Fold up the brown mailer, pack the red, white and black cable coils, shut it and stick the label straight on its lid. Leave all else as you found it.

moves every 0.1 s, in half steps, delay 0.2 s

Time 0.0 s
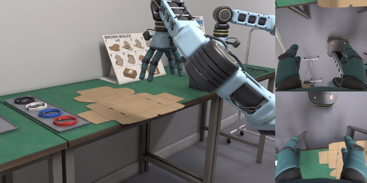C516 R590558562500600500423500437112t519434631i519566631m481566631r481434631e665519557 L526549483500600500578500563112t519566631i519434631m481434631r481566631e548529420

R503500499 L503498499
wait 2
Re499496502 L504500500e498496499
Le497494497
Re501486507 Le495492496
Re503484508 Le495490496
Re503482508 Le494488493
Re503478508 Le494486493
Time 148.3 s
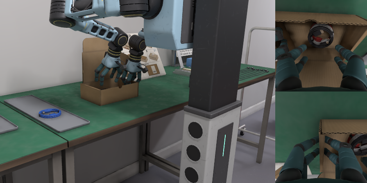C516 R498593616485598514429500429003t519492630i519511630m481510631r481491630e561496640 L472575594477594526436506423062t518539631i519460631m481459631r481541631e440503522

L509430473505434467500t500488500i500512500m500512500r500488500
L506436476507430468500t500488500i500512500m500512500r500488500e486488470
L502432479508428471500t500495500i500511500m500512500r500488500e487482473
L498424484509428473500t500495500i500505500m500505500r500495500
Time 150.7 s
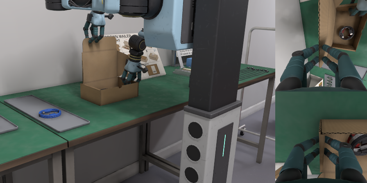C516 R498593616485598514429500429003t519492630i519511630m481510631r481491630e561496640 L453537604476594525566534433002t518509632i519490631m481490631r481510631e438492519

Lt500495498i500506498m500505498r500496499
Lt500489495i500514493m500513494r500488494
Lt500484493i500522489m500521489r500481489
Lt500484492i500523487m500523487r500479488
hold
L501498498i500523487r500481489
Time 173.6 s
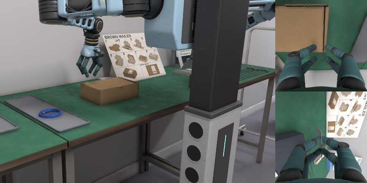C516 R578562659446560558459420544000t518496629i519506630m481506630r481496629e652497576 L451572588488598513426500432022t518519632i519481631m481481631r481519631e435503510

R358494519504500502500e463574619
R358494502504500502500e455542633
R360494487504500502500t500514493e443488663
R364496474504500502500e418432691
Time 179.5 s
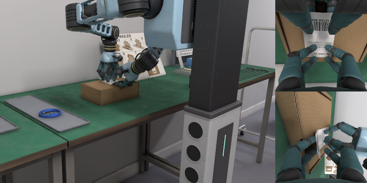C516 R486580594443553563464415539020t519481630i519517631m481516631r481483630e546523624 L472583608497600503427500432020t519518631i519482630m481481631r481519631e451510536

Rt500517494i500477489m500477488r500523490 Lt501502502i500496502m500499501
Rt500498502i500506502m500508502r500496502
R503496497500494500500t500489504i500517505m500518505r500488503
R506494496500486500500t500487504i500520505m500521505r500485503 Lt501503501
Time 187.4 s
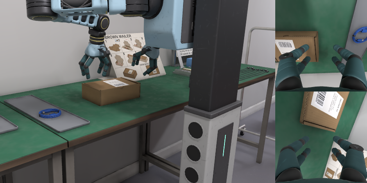C516 R511571618457587525425450543060t519462631i519538631m481538631r481462631e593493644 L458567562489598514423500436061t518538631i519462631m481462631r481538631e433498484

hold
hold
hold
hold
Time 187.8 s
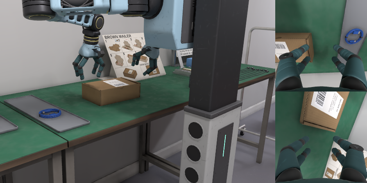C516 R511571618457587525425450543060t519462631i519538631m481538631r481462631e593493644 L456567558488598514423500436061t518538631i519462631m481462631r481538631e433498481

hold
hold
hold
hold
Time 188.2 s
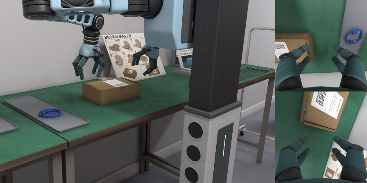C516 R511571618457587525425450543060t519462631i519538631m481538631r481462631e593493644 L456567558488598513423500436061t518538631i519462631m481462631r481538631e433497481

hold
hold
hold
hold
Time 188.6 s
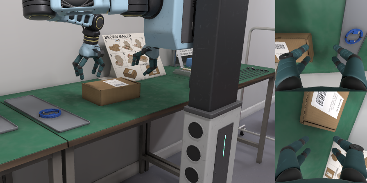C516 R511571618457587525425450543060t519462631i519538631m481538631r481462631e593493644 L456567558488598513423500436061t518538631i519462631m481462631r481538631e433498481

done
